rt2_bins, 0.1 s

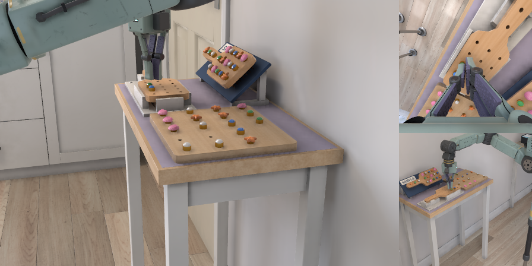R 559 386 62, 0 0 -100, 81 59 0, 1. Camera 412 -730 317, 21 92 -34, 97 -23 0

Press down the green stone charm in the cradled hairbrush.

0 128 128 128 128 128 128 255
